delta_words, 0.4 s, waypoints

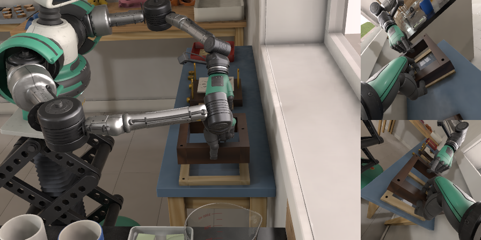R 46 614 978, 1 99 12, 7 -12 99, 10, tips 17 28 107, 18 63 109, 6 44 63, -10 41 57, -22 41 52. L 57 614 1134, 0 99 -11, 7 11 99, 10, tips 17 -29 107, 18 -63 108, 7 -45 63, -10 -41 57, -22 -41 51. Base. Camera 1552, -3 47 88, 100 7 0

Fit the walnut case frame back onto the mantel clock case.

R right 7 up 32 away 93 tipaway 0 close 10t502522487i505477484m500500499r500501499l500501499 L right 9 up 33 away 91 cw 1 close 10t503477487i505522485m500500500r499499499l500500501 B500500500
